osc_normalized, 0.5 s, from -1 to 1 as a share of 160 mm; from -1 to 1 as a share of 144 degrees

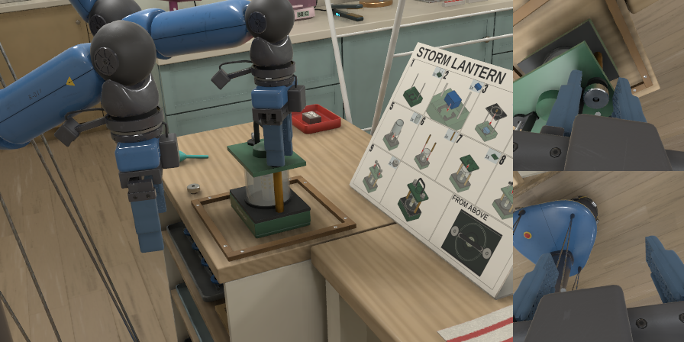R 312 -334 160, 1 0 -100, 0 -100 0, 94. L 509 -111 145, 1 0 -100, -43 -90 0, 35. Base. Camera 404 -1068 539, 6 91 -40, 99 -10 -8

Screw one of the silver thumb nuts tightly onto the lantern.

[0.000, 0.000, 0.000, 0.000, 0.000, 0.000, -1.00, -0.037, -0.030, 0.004, 0.001, 0.000, -0.344, 0.68, 0.000, 0.000, 0.000]
